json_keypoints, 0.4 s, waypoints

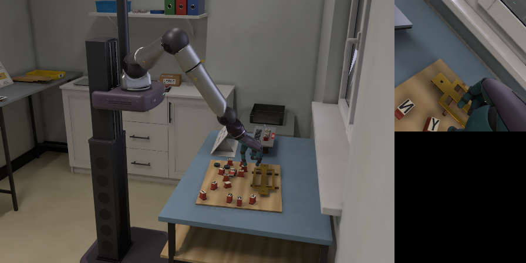R 604 -114 60, 0 -1 -100, 97 25 -1, 21, tips 15 22 125, 15 71 125, 6 44 74, -10 41 66, -22 39 59. Base. Camera 750 -1660 750, -22 91 -34, 97 24 1
{"arm": {"points": [604.6, -112.9, 179.6, 584.5, -119.3, 59.7, 623.7, -109.1, 59.4], "thumb": [15.2, 22.0, 124.7], "index": [15.5, 71.4, 125.3], "middle": [6.0, 43.6, 74.1], "ring": [-9.9, 40.7, 65.9], "little": [-21.6, 38.7, 59.5]}, "base": [0.0, 0.0, 0.000]}

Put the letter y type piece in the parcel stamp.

{"arm": {"points": [572.6, -93.6, 176.7, 554.4, -102.4, 56.7, 591.5, -85.1, 56.8], "thumb": [15.3, 22.0, 124.8], "index": [15.2, 71.5, 126.0], "middle": [6.0, 43.8, 74.2], "ring": [-9.9, 40.8, 65.6], "little": [-21.4, 38.7, 59.5]}, "base": [0.0, 0.1, 0.000]}
